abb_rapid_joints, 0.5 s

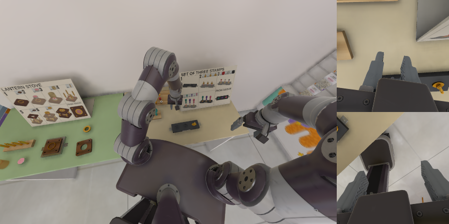R joints 16 -7 11 129 1 47 -16, 303 -256 276, 1 1 -100, 0 -100 -1, 94. L joints -9 33 21 102 2 23 22, 436 125 86, 1 -1 -100, 26 -97 2, 32. Torso joints 782. Base. Camera 5 21 781, 47 17 -87, 33 -94 0
T_ROB_R: MoveAbsJ [15.9,-7.0,11.2,128.7,0.7,46.5,-16.4], vmax, fine, tool0;
T_ROB_R: g_MoveTo 94.0;
T_ROB_L: MoveAbsJ [-9.1,33.4,20.6,102.2,1.8,23.2,22.4], vmax, fine, tool0;
T_ROB_L: g_MoveTo 32.2;
Set_torso [782.1];
Set_base [0.0,0.0,0.0];

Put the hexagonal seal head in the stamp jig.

T_ROB_R: MoveAbsJ [15.8,-7.1,11.2,128.8,0.6,46.5,-16.2], vmax, fine, tool0;
T_ROB_L: MoveAbsJ [9.6,38.8,17.9,93.7,0.1,29.2,-2.9], vmax, fine, tool0;
T_ROB_L: g_MoveTo 33.6;
